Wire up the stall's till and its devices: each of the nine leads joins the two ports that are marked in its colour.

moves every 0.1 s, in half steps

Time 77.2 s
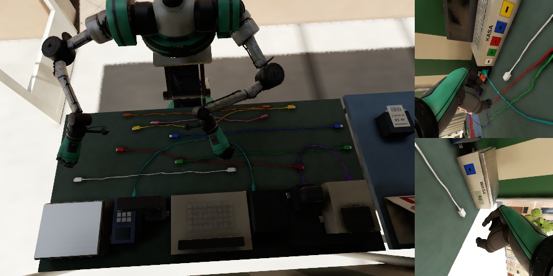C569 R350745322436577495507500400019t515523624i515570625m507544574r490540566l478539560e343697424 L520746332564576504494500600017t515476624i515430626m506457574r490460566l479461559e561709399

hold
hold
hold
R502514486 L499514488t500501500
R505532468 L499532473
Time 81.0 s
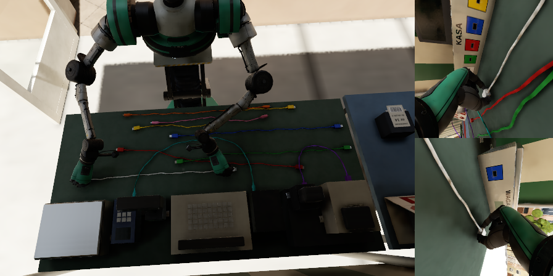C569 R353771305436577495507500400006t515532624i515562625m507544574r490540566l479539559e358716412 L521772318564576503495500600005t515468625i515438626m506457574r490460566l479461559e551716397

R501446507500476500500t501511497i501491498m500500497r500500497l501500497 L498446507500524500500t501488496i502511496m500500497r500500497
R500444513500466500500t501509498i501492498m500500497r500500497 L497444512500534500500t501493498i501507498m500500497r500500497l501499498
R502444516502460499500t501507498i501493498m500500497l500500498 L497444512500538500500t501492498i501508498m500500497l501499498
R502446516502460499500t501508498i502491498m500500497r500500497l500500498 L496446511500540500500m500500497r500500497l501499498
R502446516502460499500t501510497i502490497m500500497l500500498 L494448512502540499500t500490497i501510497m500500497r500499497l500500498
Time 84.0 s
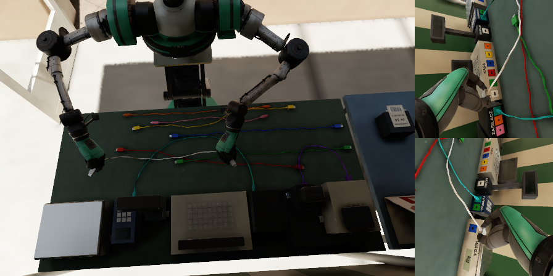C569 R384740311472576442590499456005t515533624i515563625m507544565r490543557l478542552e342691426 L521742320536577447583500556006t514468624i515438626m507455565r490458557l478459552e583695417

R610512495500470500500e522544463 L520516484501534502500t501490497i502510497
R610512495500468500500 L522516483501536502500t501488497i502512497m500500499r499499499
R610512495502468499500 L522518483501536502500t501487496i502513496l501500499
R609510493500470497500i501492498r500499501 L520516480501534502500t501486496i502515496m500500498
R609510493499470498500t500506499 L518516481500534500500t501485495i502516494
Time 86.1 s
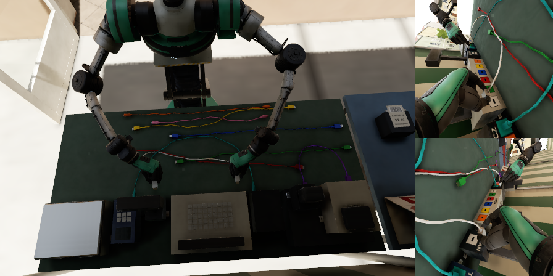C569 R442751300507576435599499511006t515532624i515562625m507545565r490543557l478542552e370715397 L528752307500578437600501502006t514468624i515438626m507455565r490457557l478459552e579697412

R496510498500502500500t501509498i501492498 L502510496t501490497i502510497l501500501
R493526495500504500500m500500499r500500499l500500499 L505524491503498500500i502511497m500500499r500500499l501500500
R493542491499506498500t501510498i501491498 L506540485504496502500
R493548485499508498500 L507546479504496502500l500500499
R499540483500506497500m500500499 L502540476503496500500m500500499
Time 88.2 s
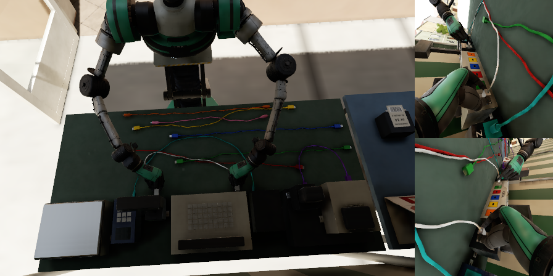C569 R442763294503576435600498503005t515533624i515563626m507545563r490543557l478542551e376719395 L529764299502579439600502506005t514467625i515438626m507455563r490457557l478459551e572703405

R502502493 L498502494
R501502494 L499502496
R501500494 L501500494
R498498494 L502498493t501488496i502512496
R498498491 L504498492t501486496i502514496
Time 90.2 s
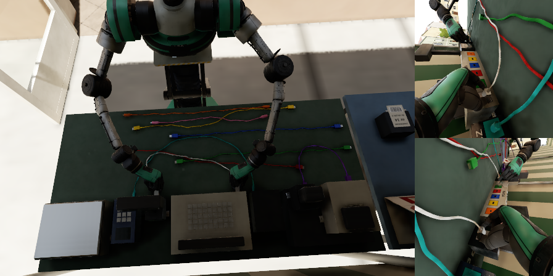C569 R441764292505571430600498506004t516535623i516562626m507545563r490543556l478542551e377720395 L529765296501573432600502503004t516466624i516439626m507455563r490457557l478459551e570706405

R495496481514502502500 L507496479516498500500
R495492481518502501500 L507492479518498501500
R495496484508502501500
R495502484 Lt503470487i505532485r500499499
hold
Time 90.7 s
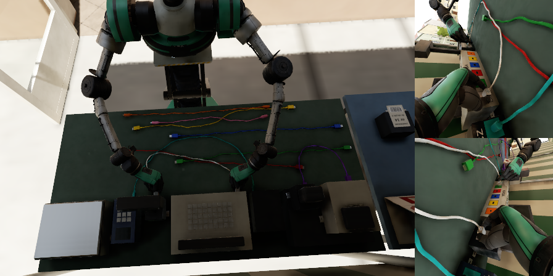C569 R441763292505577436600498506004t516535623i516562626m507545563r490543556l478542551e379718393 L529764296500578438600502503004t516466624i516439626m507455563r490457556l478459551e568704402

hold
R495498481508502501500 L504500482506490501500
R494496479516502500500 L501498479512486499500
R496494478518502501500 L506498478514494499500
R496498478516502500500 L510498480511506501500
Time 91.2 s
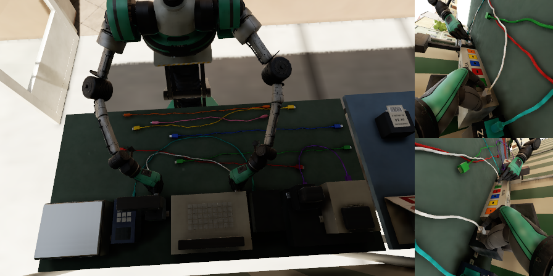C569 R441762291505582443600498506004t517535623i516562626m507545563r490543556l478542551e381716390 L529764295503583444600502508004t516466624i517439626m507455563r490456556l478459551e566702400

R495504481496502501500 L512502483498514501500
R495512487474502500500 L513506485486514498500
R494518489462504500500i505470486 L510508487478502497500
R496516488464504500500 L506508488479490499500
R495506484490502500500 L505506486494488499500t501472488i505533484
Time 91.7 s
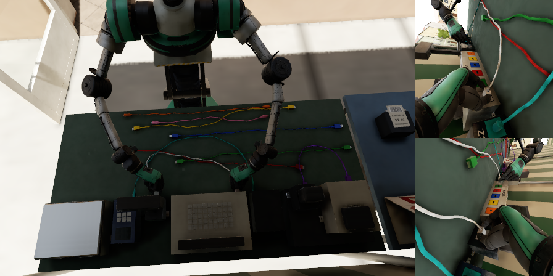C569 R441764291505570429600499505004t516535623i516562625m507545563r490543556l478542551e378720395 L529764295500577436600502503003t517465624i517438626m507455563r490456556l478459551e567705402

R495496481516502500500t502528488 L506502482508494501500
R495494481518502501500t503528488 L508500481510498500500
R495500484508502501500
Lt501471487
hold
R495502487501502502500 L508502484500496500500
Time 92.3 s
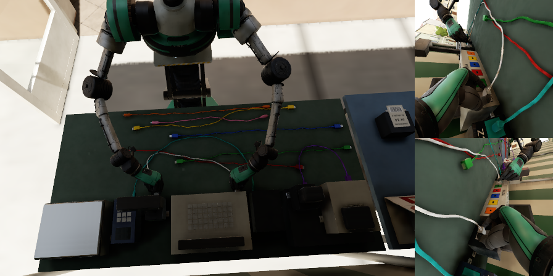C569 R441763291505577436600498505004t516535624i516562625m507545563r490543556l478542551e380718392 L529764295500580440600502503003t517465624i516438626m507455563r490456556l478459551e566704400

R495500484506502501500 L508500481506496501500
R495500481508502501500 L507500479508498501500
R494504482497502500500 L508504481494498499500
R494510482482502499500 L508506484480496498500e513506513
R494508482487502500500 L509506483486496498500e508500507
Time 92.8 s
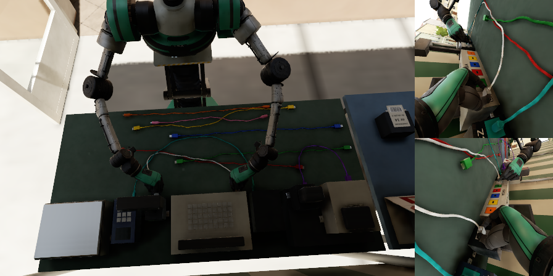C569 R441763290505576435600498506004t517535624i516562625m507545563r490543556l478542551e380718392 L529764295500579439600502503003t517465624i516438626m507455563r490456556l478459551e566704401

R494502482501502502500 L508502481503498500500
R495502487 L506500482
R495502491503502500500 L504500489
R498500497 L503500495
R498500501 L503500498
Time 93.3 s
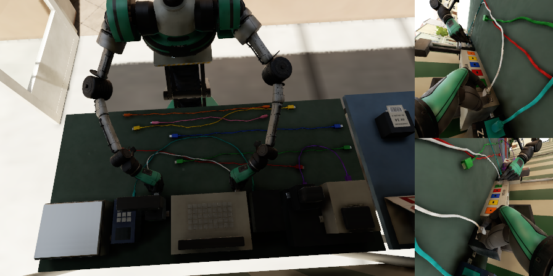C569 R441763291505577436600498506004t517535624i516562625m507545563r490543556l478542551e380718392 L529764295500580440600502503003t517465624i516438626m507455563r490456556l478459551e567703401

R499500506 L501498502
R501498507 L501498504
R501498507 L501496504
hold
hold
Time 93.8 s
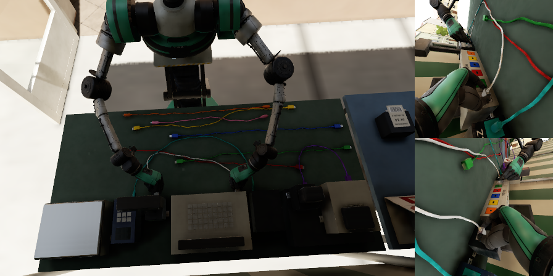C569 R441763291504577436600498505004t515534624i515562625m507545563r490543556l478542551e378718393 L529764296501580440600502504004t515466624i516438626m507455563r490456556l478459551e569703402

Rt503522491i504477491 L500496503t503478491i504525489
Rt501508498i501492498 Lt501492498i501509498
Rt500499500i500501500 Lt500501500i499500500
Rt500499500i500501500 Lt499501500i497499500
Rt500498500i500501500 Lt500502499i499499499
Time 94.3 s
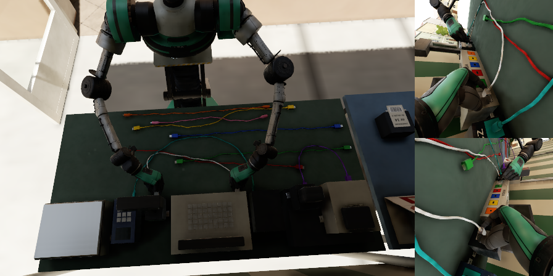C569 R441763291504577436600498505007t515532624i515564626m507545563r490543556l478542551e378718393 L529764296501580440600502504007t515468624i516436627m507455563r490456556l478459551e569703402

Ri500502500 Lt500502499i500499499
Rt501494500i500505500m500500502r500499501l500499501 Lt500505500i500496499m500500502r500501501l500501501
Rt501492500i500506500m500500504r500500503l500500503 Lt500508500i500492499m500502504r500500503l501502503
Ri500504500m499500506r500499504l500499504 Lt500507501i500495500m500502507r500501504l501502505
Rt500497500m499500506r500496505 Lm500501507r500504505
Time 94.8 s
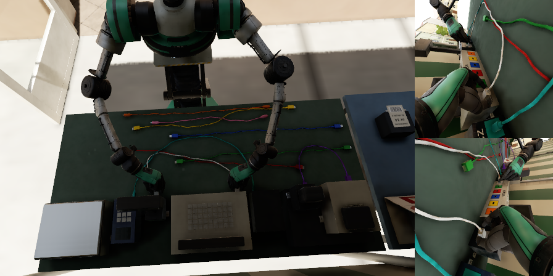C569 R442763292504577436600499505018t516525624i515570626m507545567r490543559l478541554e378718393 L529764296501580440600502504017t515475624i516429625m507457567r490457559l478461554e569703402

Rm499500506r500498506l501498504 Lm500499506r500502506
Rm500500502r500500504 Lm499499504r500500503l500500502
Rm500500502r500501503l501499503 Li499501500r500499503
Rm500500502r500500502 Lr500500502l501500502
Rm500500502l500500502 Lm500500501
R500496503 L500496503l501500502
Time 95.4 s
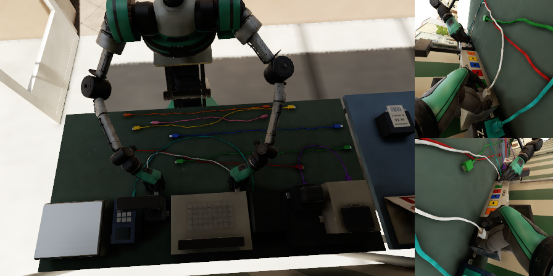C569 R442763292504577436600499505018t515524624i515571626m506544573r490541565l479539559e378718393 L529764296501580440600502504018t515477625i515430626m506457574r490459565l479461558e569703402

R499490508m500499501 L499490508r500500501
R498482517 L500478523l500500501
R498474527 L498466540500498500500
R499466544e458486520 L496456564500492500500
R499460557500504500500 L497452584500486500500
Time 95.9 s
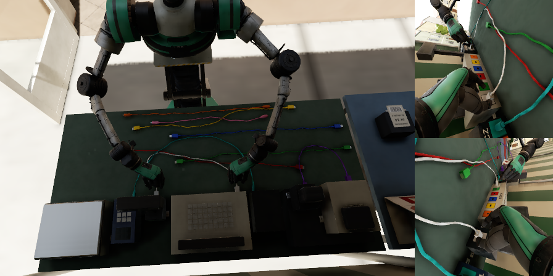C569 R441758297504577436600499505018t515524624i515571626m506543574r490541566l478539560e372717396 L529758304502580440600502506018t515477625i515430626m506457574r490459566l479461559e577698409

R499468551501516502500 L515456587502476499500
R504480535501530502500 L539462576502468499500
R504488522500538500500 L566476552500464500500
R506490518500540500500 L587488531500462500500e530468558
R506488518500540500500 L598496518500462500500
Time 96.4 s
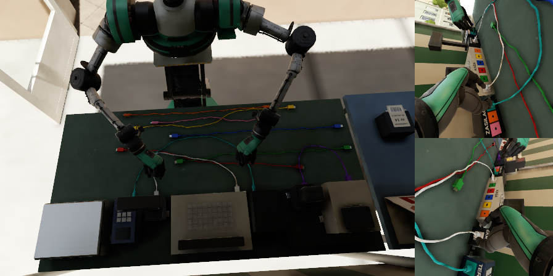C569 R441753306488577437598499481018t515524624i515571626m506543574r490541566l478539560e366717401 L541750320519580443594501533018t515477625i515430626m506457574r490459566l479461559e590688427

R509488518500540500500 L599496514500462500500
R508486519500540500500 L599498514502462499500
R509488518500540500500 L599494514500460497500
R509488518498540501500 L599494514500460497500
R512490519498540501500 L601496512499462498500
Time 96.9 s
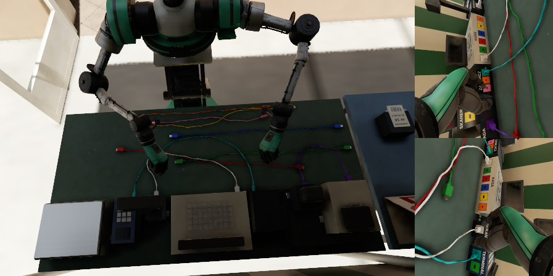C569 R442750311470577444587499452018t515524624i515571626m506543574r490541566l478539560e372723402 L565749324536579451580500560018t515477625i515430626m506457574r490459566l479461559e593685437

R514488517500540503500 L601496512499462498500
R515490516501540502500 L600496511499462498500
R515490513500540500500 L600496511500460497500
R515490513498540501500 L601496512500460497500
R517490515500538503500 L601494512499462498500
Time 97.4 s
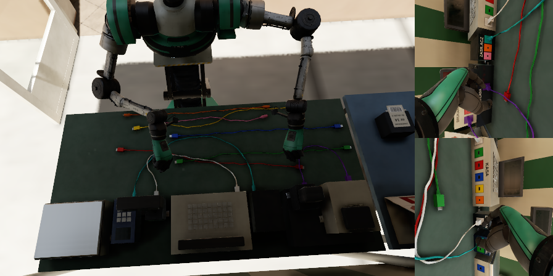C569 R445748316452577458565499424018t515524624i515571626m506543574r490541566l478539560e385729399 L591748327552579466555499583018t515477625i515430626m506457574r490459566l479461559e594683442

R518490514501538502500 L600496511499462498500
R518492514501540502500 L600494511499462498500
R519492511498540501500 L600494511500462497500
R519494511498538501500 L603496511500462497500
R519492511501538502500 L603496511499462498500
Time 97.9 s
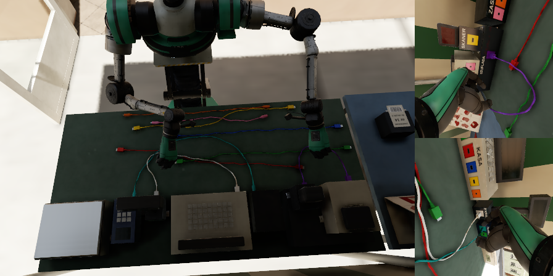C569 R449746320440577479532499405018t515524624i515571626m506543574r490541566l478539560e400731395 L620747331561578487522499598018t515477625i515430626m506457574r490459566l479461559e594684442

R519492511501536502500 L601496512499462498500
R516492508498530501500 L598496512500462497500e495502471
R511496507498522501500 L583496509500468497500
R507498505501516502500 L562494505499476498500
L534498504499488498500
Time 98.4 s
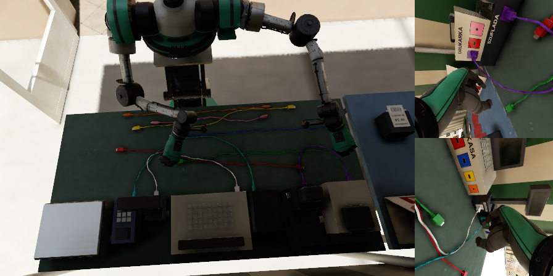C569 R453744323436577494510500400018t515524624i515571626m506543574r490541566l478539560e411729392 L642746334563577504494499600018t515477625i515430626m506457574r490459566l479461559e593685436

R500498500500504500500
hold
hold
hold
B496505500
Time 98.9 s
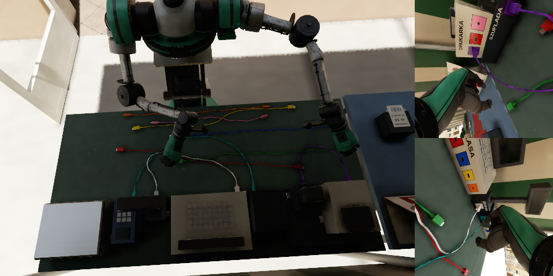C569 R453744323436577496507500400018t515524624i515571626m506543574r490541566l478539560e412729392 L644746335564577506491500600018t515477625i515430626m506457574r490459566l479461559e592685435

B490513500
B483522500
B480527500
R508494507 B479528500
B483523500
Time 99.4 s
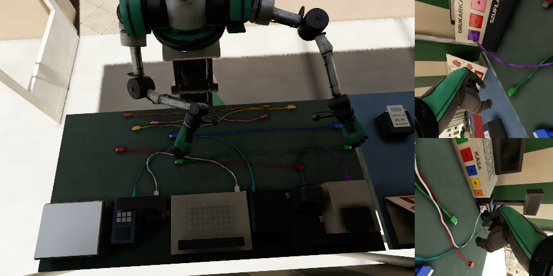C569 R465744333436576495507500400018t515524624i515571626m506543574r490541566l478539560e422729401 L656746345564577506491500600018t515477625i515430626m506457574r490459566l479461559e602685444

B489515500
hold
hold
hold
hold
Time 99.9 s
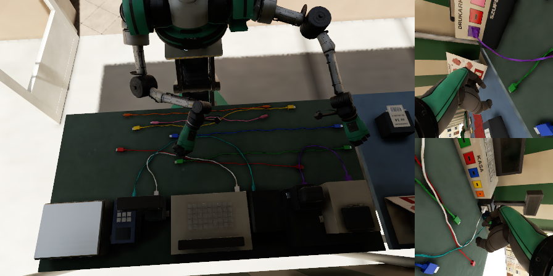C569 R466744334436577496507500400018t515524624i515571626m506543574r490541566l478539560e426729403 L657746346564577506491500600018t515477625i515430626m506457574r490459566l479461559e606685447

hold
hold
hold
hold
R501518492t500501500i500497499 L498516497
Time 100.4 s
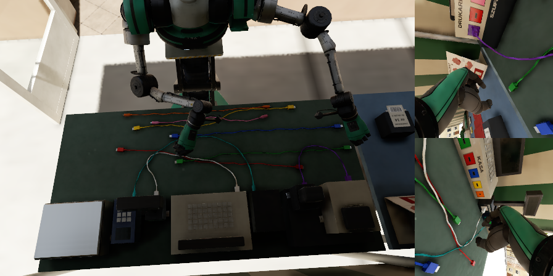C569 R466744334436577496507500400018t515524624i515570626m506543574r490541566l478539560e426729404 L658746346564577506491500600018t515477625i515430626m506457574r490459566l479461559e606685447

R502538483t500504500i500494499 L499538496
R506560475t500512498i501486497m500500498r500500498l501500498 L499562496500502500500
R508572468t500503499i500497499m500501500r499500500l501500500 L499574493
R508582471t499497501i499504501m500500501r500500501 L498580494500502500500
R504582479499500498500l500500501 L498576494500502500500
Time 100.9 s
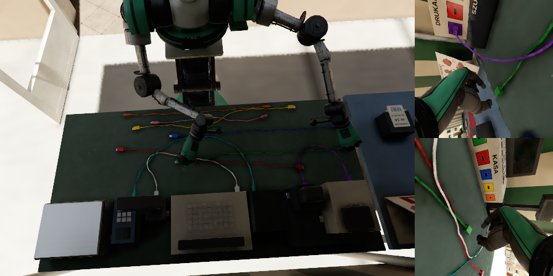C569 R468761327436576496507501400012t515528624i515566625m506544574r490540566l479539560e429730405 L658763345564577505492500600018t515477625i515430626m506457574r490459566l479461559e604690442

R501570492t500496501 L499562498
R500552497i500501500 L498546501
R500532500 L501528502
R500520500 L500516500
L500506500
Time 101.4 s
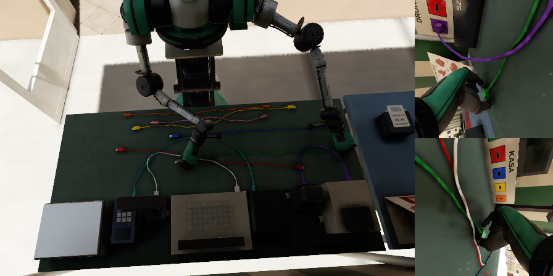C569 R468771327436577496507500400015t515526624i515567625m506543574r490541566l479539560e431732407 L658772345564577505492500600018t514477625i515430626m506457574r490459566l479461559e601695438

hold
R498504501
hold
Rt500503500i500498500 Lt501497500i500506499
R498504501t501505500i501495500 Lt501495500i501508500
R500506503 L499504498
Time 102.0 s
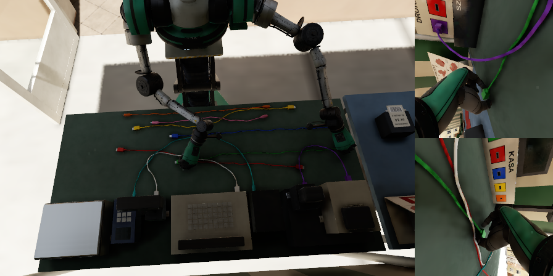C569 R468771327436577495507500400013t514527624i515567626m506543574r490541566l479539560e431732407 L658772345564577505492500600015t514475625i515432626m506457574r490459566l479461559e601696438

R498506504t501505500i501494500 Lt501494500i501507500
R498506507t501505500i501493500 Lt501495500i501509499
Rt501505500i501492499 Lt501495500i502509499
Rt500505500i501490499 Lt500495500i501509499
Rt500503500i501490499 Lt501498499i501506498
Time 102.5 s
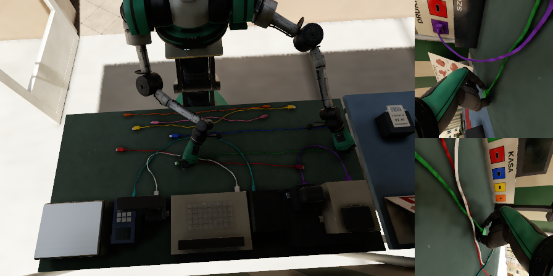C569 R468771327436577495507499400006t514533625i515565627m506543574r490541566l479539560e431732407 L657772345564577505492501600007t514469625i515438627m506457574r490459566l479461559e601696437

Rt501505498i502490497m500500499r500500499l500500499 Lt501492498i502511497m500500499r500500498l500500499
Rt502510496i503485495m500500497r500500497l500500498 L501506502t502487496i503515495m500500497r500500497l501500497
R497504502t502515494i503481493l501500497 L501502502t502485495i503517494
R498488504503500500500i503482494m500500497r500500497 L500486503502502499500t502485495i503518494m500500497r500500497l501499497
R500468503503496500500t501514496m500500497r500500497l501501497 L500468503500506500500m500500497r500500497l501500497
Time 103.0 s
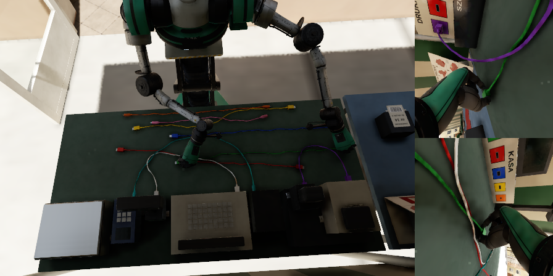C569 R468771327436577495507499400004t515534624i515563626m506543572r490541564l479539557e430732407 L657772345564577505492500600005t515468624i516439626m506456572r490459563l479461557e601695438

R501450502500482500500t501512497i502485496m500500497 L500450503500518500500t501488496i502515495m500500497l500500498
R501444504500470500500t501507498i502490497m500500497r500500497l500500498e452498497 L497444505501530502500t501492498i502510497m500500497r500500497l500500498
R500446510500464500500i501492498m500500497r499500497l500500498e445498497 L495444507501538502500t501493499i501508498m500500497l500499498
R502446509502462499500m500500497 L494446505500540500500t501490498i502509497m500500497r500499497
R502448509503462500500t500510497i501491497m500500497r500501498l500501498 L495450504500540500500t501488497i501511497m500500497l500499498
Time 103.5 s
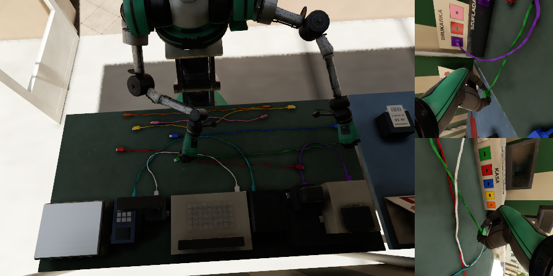C569 R469758328439577480531500405005t515533624i515562626m507544567r490540559l479540554e420732407 L657758345563577489518500598006t515469625i516440626m506456567r490459559l479460553e605687447

R503448508501462502500t500511497i502488496m500500497 L495450504500538500500t501486496i502513496m500500497r500499498
R503448508500462500500t500507498i501492497m500501498 L495448504500538500500t501485496i502515495l500499499
R502448509502462499500i501492498r499501499l500501499 L495448504500540500500t501484495i503517494m500499498r499499499l500499499
R502448509502462499500t500509498i501490498 L495446504501542502500r499499499
R502448509500464500500t500508498i502491498 L494446502500540503500
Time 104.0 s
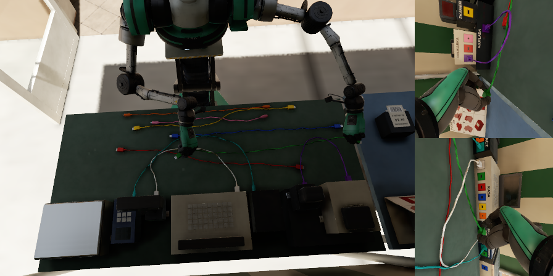C569 R470744330449577461561500421005t515533624i515563626m507545564r490542557l478541552e408730407 L655746345556576469550499587006t515468624i516440626m506455563r490458557l478458551e607684452

R502454506500468500500 L494454502498534501500t501485495r500499499
R501464504500476500500t500509497i502488496r500501500 L496466501498528501500
R500480503500486500500t500506498i501491497 L498480501500516500500t501488496i502515495
Rm500500501 Lt500492498i501510497m500500499
Rl500500501 Lt500493498i501509497m500500501
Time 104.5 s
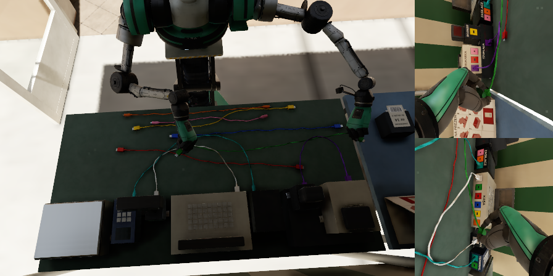C569 R471737330457576452574500433006t516533624i515563626m507545564r490543557l478541552e403728407 L654738345549576458566500576006t515469624i515440626m506455563r490457556l478458551e607683452

R500500500 Lr500500501l500500501
hold
hold
hold
B501498500
B507491500
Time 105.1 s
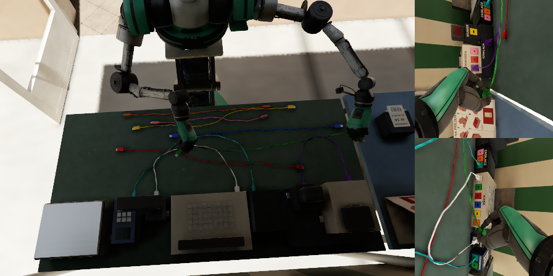C569 R471737330457576452574500433006t516533624i515563626m507545565r490543557l478541553e403728406 L654738345549577458565500576007t515469624i515440626m506455564r490457557l478458552e607683452

B517479500
B524470500
B525468500
B519476499
B509488499
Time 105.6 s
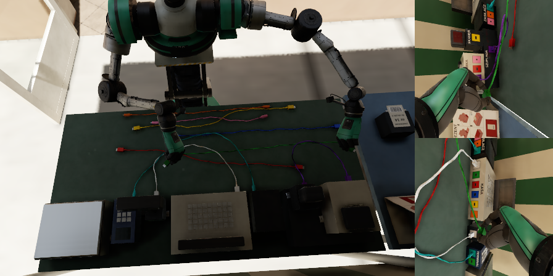C569 R457738318457577453574500433006t516533624i515563626m507545565r490543557l478541553e391728396 L641738332549577458566499576007t515469624i515440626m506455564r490457557l478458552e595683441

hold
hold
hold
hold
hold
